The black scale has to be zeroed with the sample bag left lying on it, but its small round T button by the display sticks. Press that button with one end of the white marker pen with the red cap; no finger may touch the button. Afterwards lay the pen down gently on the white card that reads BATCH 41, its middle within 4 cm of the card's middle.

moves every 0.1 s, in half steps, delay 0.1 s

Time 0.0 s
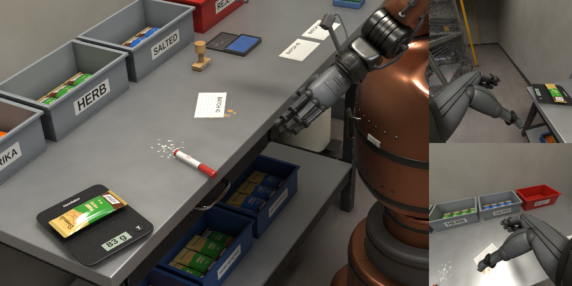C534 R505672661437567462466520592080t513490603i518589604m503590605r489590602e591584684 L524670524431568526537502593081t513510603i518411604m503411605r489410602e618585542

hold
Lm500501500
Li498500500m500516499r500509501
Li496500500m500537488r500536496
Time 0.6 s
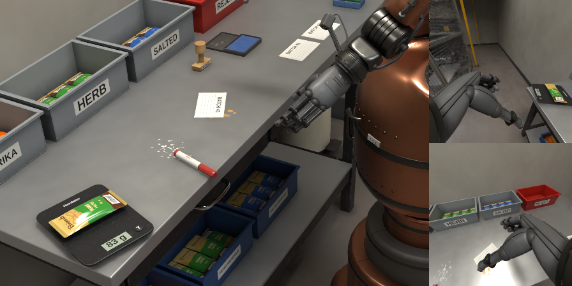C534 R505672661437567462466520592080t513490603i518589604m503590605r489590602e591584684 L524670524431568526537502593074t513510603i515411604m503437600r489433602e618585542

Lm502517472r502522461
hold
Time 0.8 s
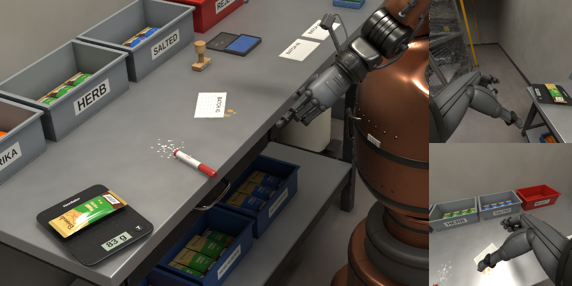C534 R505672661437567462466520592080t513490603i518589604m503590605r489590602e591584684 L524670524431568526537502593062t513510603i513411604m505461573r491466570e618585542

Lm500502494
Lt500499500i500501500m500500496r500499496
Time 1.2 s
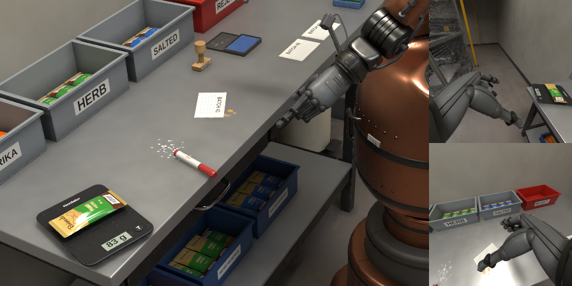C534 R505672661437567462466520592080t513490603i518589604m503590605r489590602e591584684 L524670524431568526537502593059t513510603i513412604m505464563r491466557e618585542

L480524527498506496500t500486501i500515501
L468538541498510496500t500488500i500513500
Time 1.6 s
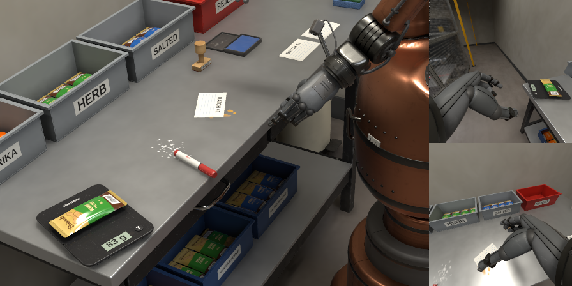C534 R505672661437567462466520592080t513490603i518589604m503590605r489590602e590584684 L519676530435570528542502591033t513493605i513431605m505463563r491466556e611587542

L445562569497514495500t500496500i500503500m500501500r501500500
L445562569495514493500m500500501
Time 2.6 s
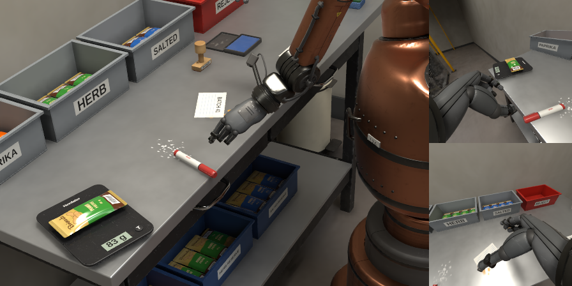C534 R505672661437567462466520592080t513490603i518589604m503590605r489590602e590584684 L490710568453580538564502576025t512486604i513435605m505463563r492466556e566608554

L449562564497512495500
L453564560497512495500
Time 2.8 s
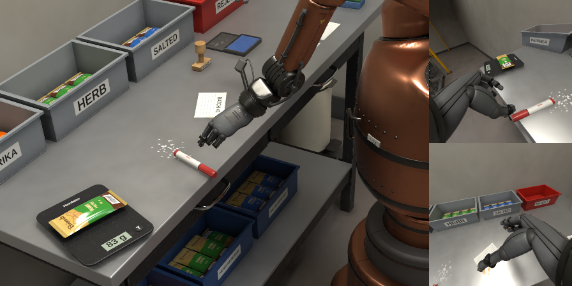C534 R505672661437567462466520592080t513490603i518589604m503590605r489590602e590584684 L484717575458582539568501573025t512486604i513435605m505463563r492466556e560614560

L465562546498510496500
L475558534498506499500
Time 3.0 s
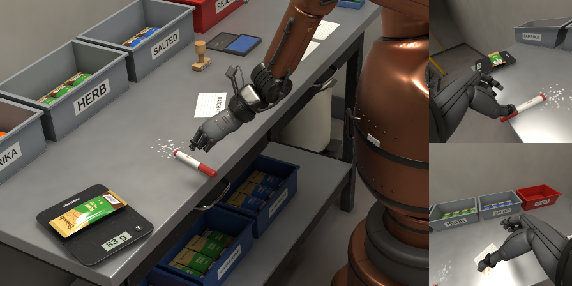C534 R505672661437567462466520592080t513490603i518589604m503590605r489590602e590584684 L479724581461583540571500570025t512486604i513435605m505463563r492466556e555621564

L486546517
L494530508
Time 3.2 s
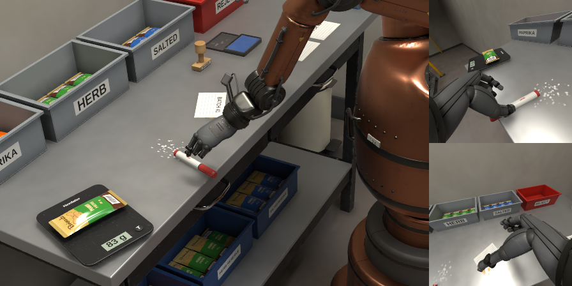C534 R505672661437567462466520592080t513490603i518589604m503590605r489590602e590584684 L477730584462583540572500569025t512486604i513435605m505463563r492466556e551627567

L499516502500500500500
hold
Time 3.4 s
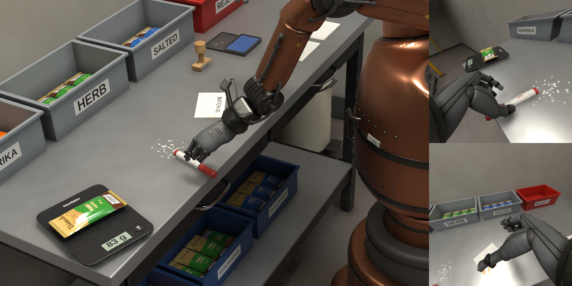C534 R505672661437567462466520592080t513490603i518589604m503590605r489590602e590584684 L477733585462583540572500569025t512486604i513435605m505463563r492466556e550631568

L500500500
hold
Lt500499500i500501500
L502502501t500498500i500502500
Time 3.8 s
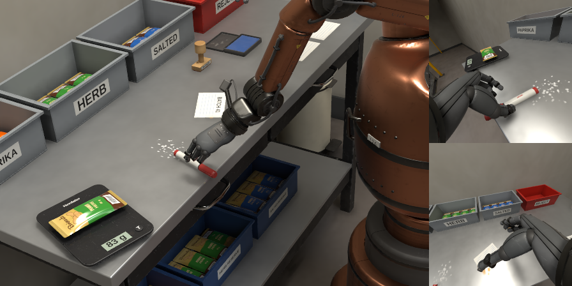C534 R505672661437567462466520592080t513490603i518589604m503590605r489590602e590584684 L477733585462583540572500569025t512486604i513435605m505463563r492466556e550631568

L502506501t501493499i501507499m500500499r500500499
L502508501t500498500i500501500r500501500
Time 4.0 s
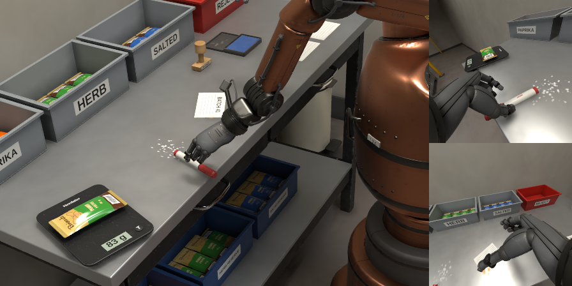C534 R505672661437567462466520592080t513490603i518589604m503590605r489590602e590584684 L477733585462583540572500569024t513486604i513435605m505463563r492466556e550631568

L502510501500502500500t500493499i500506499m500500499r500500499
L503510503t500502501i500498501m500500501r500500501
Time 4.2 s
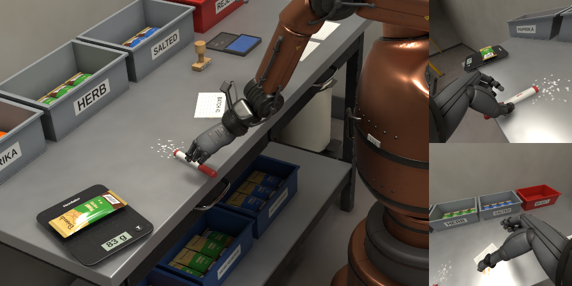C534 R505672661437567462466520592080t513490603i518589604m503590605r489590602e590584684 L477734585462583540572500569019t513482604i513439605m505463562r492466555e549632568

L504510501t500496500i500504500m499500500r500500499
L503510500t500501501i500499501m500500501r500500501
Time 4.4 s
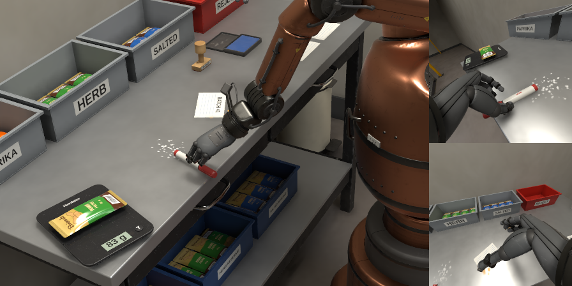C534 R505672661437567462466520592080t513490603i518589604m503590605r489590602e590584684 L477736585462583540573500568017t513481604i513440605m505463562r492466555e549633568

L500510500
L500510500
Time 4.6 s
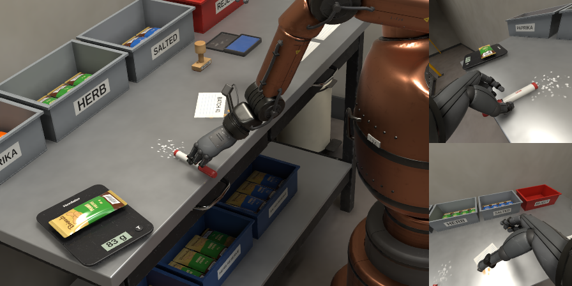C534 R505672661437567462466520592080t513490603i518589604m503590605r489590602e590584684 L477737585462583540573500568016t513480604i513440605m505463562r492466555e549634568

L500510500t500501500
L500510500
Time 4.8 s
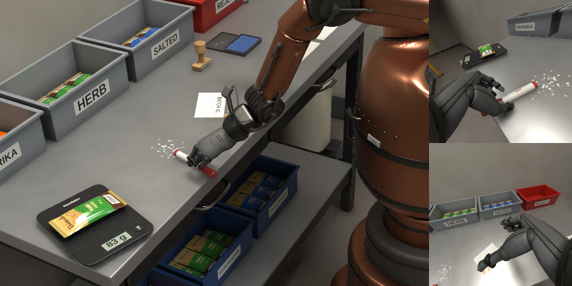C534 R505672661437567462466520592080t513490603i518589604m503590605r489590602e590584684 L477738586462583540573500568018t513481605i513439606m505464562r492466556e548635568

L500510500
L501512498
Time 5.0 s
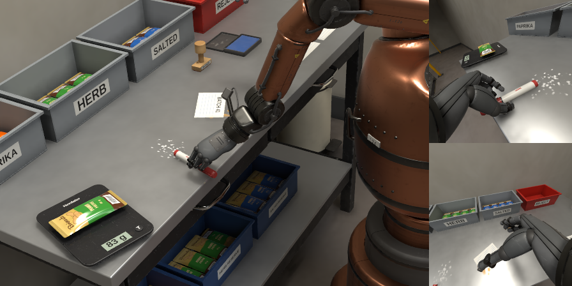C534 R505672661437567462466520592080t513490603i518589604m503590605r489590602e590584684 L477739585462583540573500568018t513482605i513439606m505463563r492466556e548636568

L501512498
L502510501
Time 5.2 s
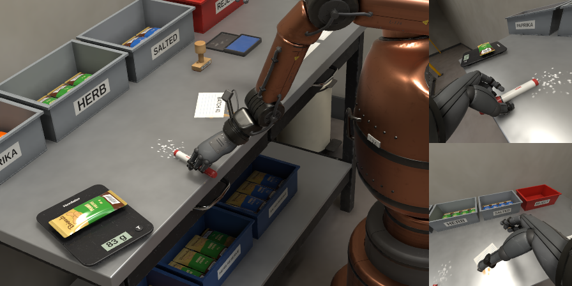C534 R505672661437567462466520592080t513490603i518589604m503590605r489590602e590584684 L477740585462583540573500568018t513482605i513439606m505463563r492466556e548637568

L502508501
L500498500
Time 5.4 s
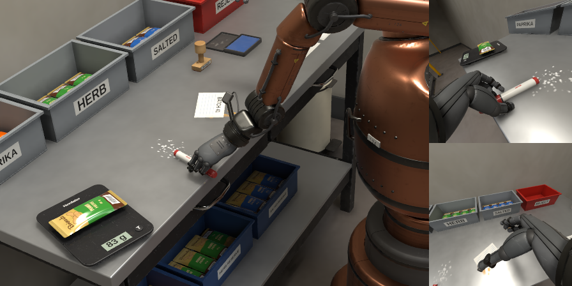C534 R505672661437567462466520592080t513490603i518589604m503590605r489590602e590584684 L477741585462583540573500568018t513482605i513439606m505463563r492466556e548638567

L500498500r500500499
hold
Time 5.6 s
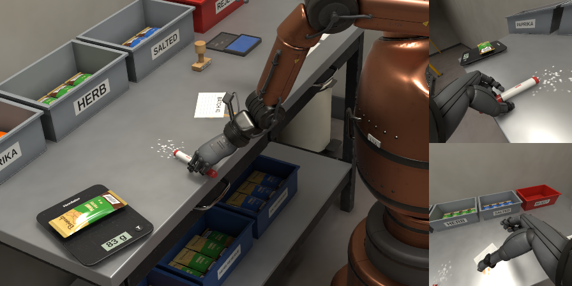C534 R505672661437567462466520592080t513490603i518589604m503590605r489590602e590584684 L477741585462583540573500568018t513482605i513439606m505463563r492466556e548638567

hold
hold
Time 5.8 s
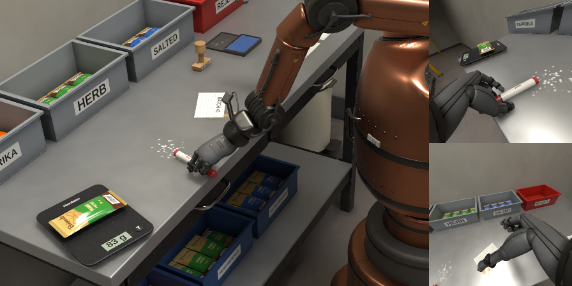C534 R505672661437567462466520592080t513490603i518589604m503590605r489590602e590584684 L477741585462583540573500568018t513482605i513439606m505463563r492466555e548638567

hold
Lt500498500i500502500
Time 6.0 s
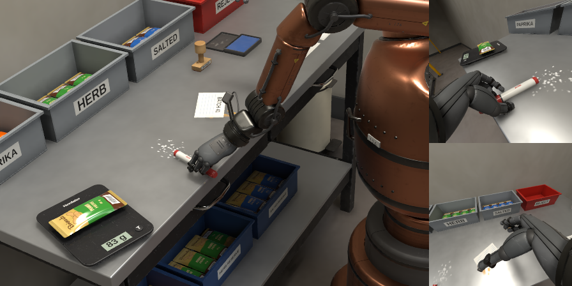C534 R505672661437567462466520592080t513490603i518589604m503590605r489590602e590584684 L477741585462583540573500568018t513482605i513439606m505463563r492466555e548638567

L502498501t500493499i500507499m500500499r500500499
Lt500494500i500506500m499500500r500500501
L500498500i500505500m499500500r500500501
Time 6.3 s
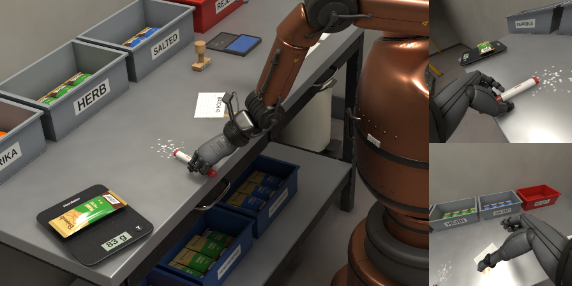C534 R505672661437567462466520592080t513490603i518589604m503590605r489590602e590584684 L477741585462583540573500568015t513480605i513441605m505463562r492466555e548638567

Lt500497500i500504500m500500501r500500501
Lt499496500i500505500
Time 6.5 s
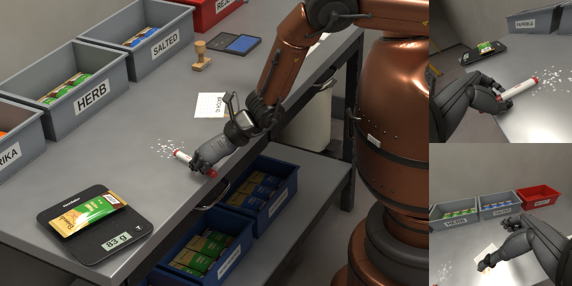C534 R505672661437567462466520592080t513490603i518589604m503590605r489590602e590584684 L477741585462583540573500568010t513476605i513445605m505464562r492466556e548638568

Lt499496500i500505500
Lt500498500i500502500
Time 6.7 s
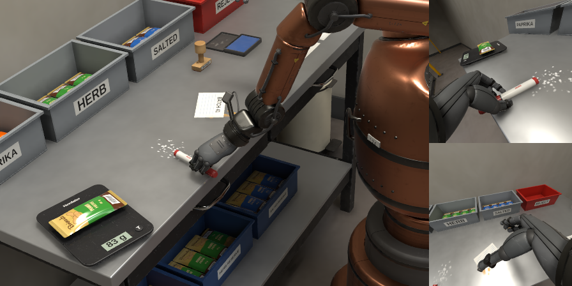C534 R505672661437567462466520592080t513490603i518589604m503590605r489590602e590584684 L477741585462583540573500568007t513475605i513447606m505464563r492466556e548638568

Lt501495498i501505498m500500499r500500499
Lt501490497i502511496m500500497r500500497
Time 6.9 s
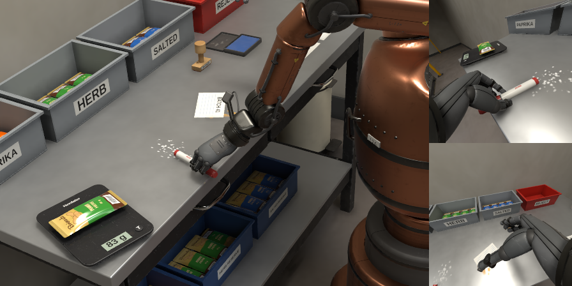C534 R505672661437567462466520592080t513490603i518589604m503590605r489590602e590584684 L477741585462583540573500568006t513474605i513448606m505464563r492466556e548638567

Lt501486495i502514494
Li502513495m500500497
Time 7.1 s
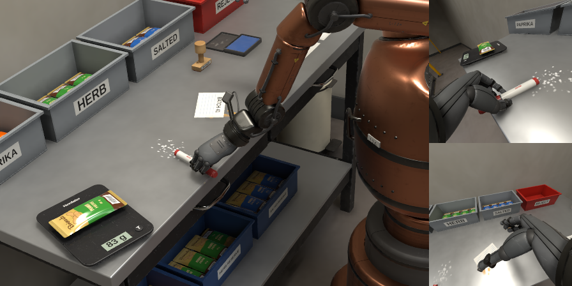C534 R505672661437567462466520592080t513490603i518589604m503590605r489590602e590584684 L477741585462583540573500568005t513474604i513449605m505463562r492466555e548638568

Lt501486495m500500497r500500498
Li502513496r500500498
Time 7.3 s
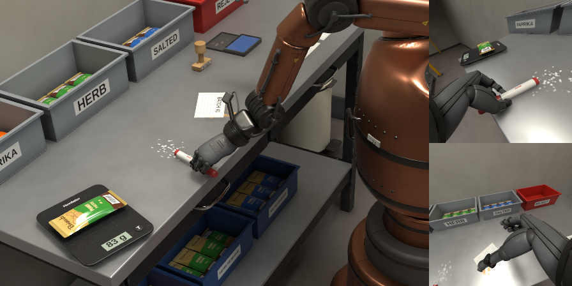C534 R505672661437567462466520592080t513490603i518589604m503590605r489590602e590584684 L477741585462583540573500568005t513473604i513449605m505463560r492466553e548638568

Lm500500497r500500498
hold
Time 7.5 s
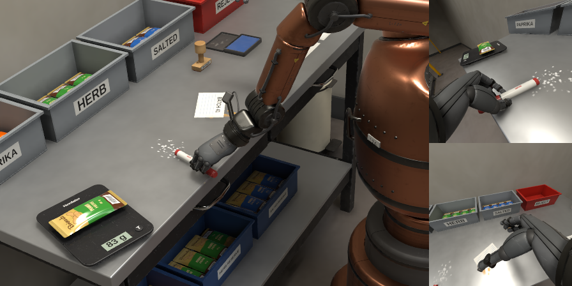C534 R505672661437567462466520592080t513490603i518589604m503590605r489590602e590584684 L477741585462583540573500568005t513473604i513449605m505463558r492466552e548638568

L500496500m500500497r500500498
L500488500
